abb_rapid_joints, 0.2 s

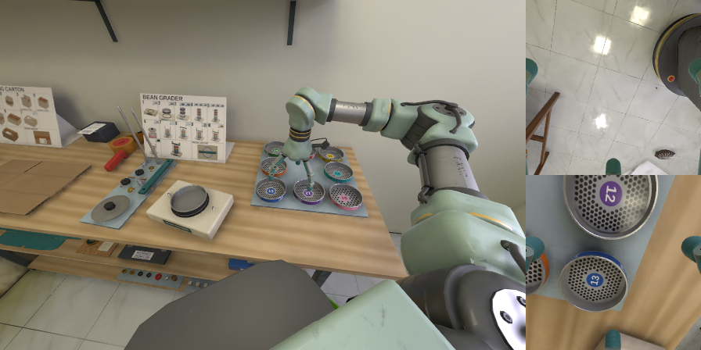R joints 100 56 -96 106 -120 110 60, 472 -308 130, 0 0 -100, -70 71 0, 136, tips 0 -76 146, 66 37 147, -66 38 147. L joints 21 120 -25 115 -92 93 -90, 281 518 214, 0 0 -100, 30 -95 0, 142, tips 0 82 147, 71 -41 147, -71 -41 147. Torso joints 303. Base. Head -23 43. Camera 100 -32 544, 67 -29 -68, -40 -92 0
T_ROB_R: MoveAbsJ [99.6,56.1,-95.9,106.3,-119.7,109.6,60.0], vmax, fine, tool0;
T_ROB_R: g_MoveTo 135.9;
T_ROB_R: Set_thumb [0.0,-76.1,146.4];
T_ROB_R: Set_index [65.8,37.4,146.8];
T_ROB_R: Set_middle [-65.9,37.6,147.0];
T_ROB_L: MoveAbsJ [21.1,120.3,-25.1,115.1,-92.5,92.6,-89.9], vmax, fine, tool0;
T_ROB_L: g_MoveTo 142.1;
T_ROB_L: Set_thumb [0.0,82.0,146.6];
T_ROB_L: Set_index [71.1,-41.0,146.5];
T_ROB_L: Set_middle [-71.1,-41.0,146.5];
Set_torso [302.8];
Set_base [0.0,0.0,0.0];
Set_head [-23.4,42.6];

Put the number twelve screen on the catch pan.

T_ROB_R: MoveAbsJ [97.4,63.1,-97.6,106.2,-121.1,106.6,54.5], vmax, fine, tool0;
T_ROB_R: Set_thumb [0.0,-76.7,146.8];
T_ROB_R: Set_index [65.8,37.5,146.9];
T_ROB_R: Set_middle [-65.8,37.3,147.1];
T_ROB_L: MoveAbsJ [20.9,120.3,-25.0,115.1,-92.5,92.6,-89.8], vmax, fine, tool0;
